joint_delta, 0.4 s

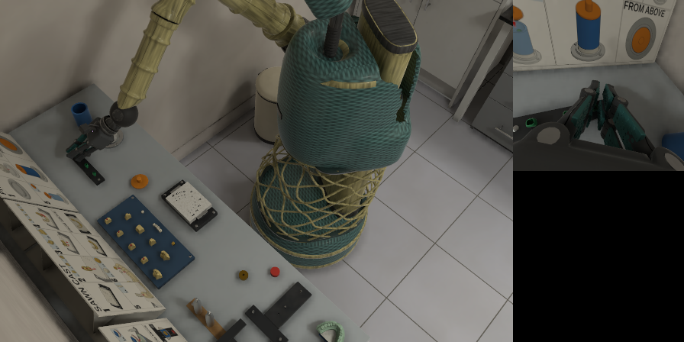R joints 140 -6 22 101 56 25 130, 903 31 47, 79 4 -61, 5 -100 -1, 9. Torso joints 432. Base. Camera 606 1098 1361, -16 -54 -82, -97 25 3

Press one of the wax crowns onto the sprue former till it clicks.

R514497497501518489488498 B500500500
